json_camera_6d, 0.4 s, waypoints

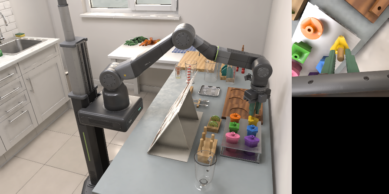R 514 72 1212, 6 86 50, 94 -22 25, 20. Base. Camera 1685, -6 -86 -50
{"arm": {"position": [0.514, 0.072, 1.212], "rotation": [-0.326, -0.459, 0.826, 0.943, -0.216, 0.252], "gripper": 0.020}, "base": [0.000, 0.000, 0.000]}

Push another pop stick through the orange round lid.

{"arm": {"position": [0.514, 0.067, 1.210], "rotation": [-0.326, -0.460, 0.826, 0.943, -0.215, 0.252], "gripper": 0.027}, "base": [0.000, 0.000, 0.000]}
